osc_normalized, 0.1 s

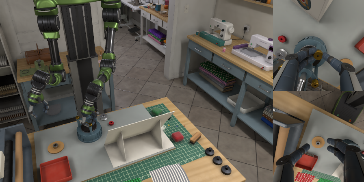R 451 -410 1085, -1 0 -100, -47 88 1, 45, tips 0 -32 145, 12 30 146, -12 30 146. L 580 -142 1002, -1 1 -100, 48 -87 -1, 15, tips 0 17 144, 12 -14 146, -12 -15 146. Base. Camera 1696 -335 1971, -76 35 -55, 42 91 0

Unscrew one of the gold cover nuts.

[0.000, 0.000, 0.000, 0.000, 0.000, 0.000, 0.28, 0.000, 0.000, 0.000, 0.000, 0.000, 0.000, 0.000, 0.000, 0.000, 0.002, -0.002, 0.000, -0.007, -0.002, 0.034, 1.00, 0.000, 0.000, 0.000, 0.000, 0.000, 0.000, 0.000, 0.000, 0.000, 0.000, 0.000, 0.000]
